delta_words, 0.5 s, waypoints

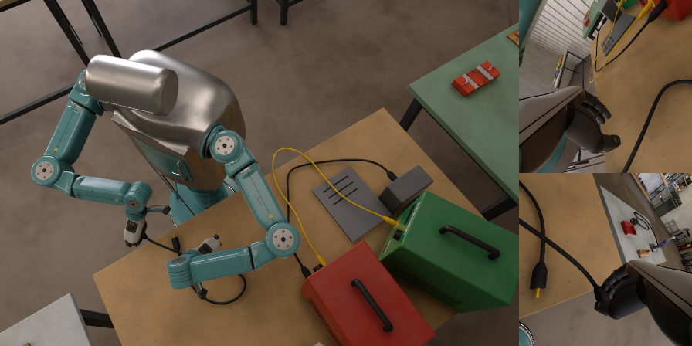R -417 1249 348, -7 97 24, -44 19 -88, 18, tips 15 36 124, 21 70 125, 5 69 124. L -184 1210 272, -22 97 14, -65 -4 -76, 34, tips 15 -22 125, 21 -71 125, 4 -72 125. Base. Camera 1334, -1 91 41, 100 1 0

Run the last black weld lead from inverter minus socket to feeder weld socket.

R right 0 cw 1 close 15t503519493i499487496m500494498 L left 86 down 38 away 32 tipaway 7 cw 6 tipleft 1t500500500i500500500m500500500 B500500500
